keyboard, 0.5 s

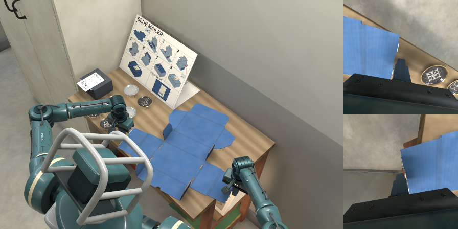R 256 1336 715, 0 100 2, -85 -1 52, 0. L -222 1328 1002, 0 100 1, -86 0 51, 0. Base. Camera 1340, 0 76 65, 100 0 0

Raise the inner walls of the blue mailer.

R> a6 f1 w4 L> d8 r1 s5
